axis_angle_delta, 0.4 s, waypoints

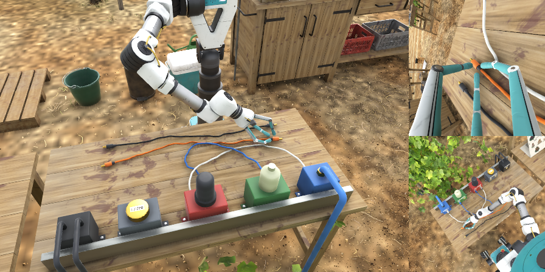R 526 133 788, 16 73 -67, -14 -65 -74, 22, tips 0 -18 199, 15 9 198, -15 8 198. Base. Camera 1380 -362 1705, -70 16 -69, 24 97 -1

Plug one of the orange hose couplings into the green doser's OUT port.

position: 0.1 0.6 -2.0; rotation: 0.99 0.12 0.01 0.3; gripper: 1.6; thumb: 0.0 0.2 -0.1; index: -0.4 -0.2 -0.1; middle: 0.3 -0.2 -0.1
base: 0.0 0.1 0.0
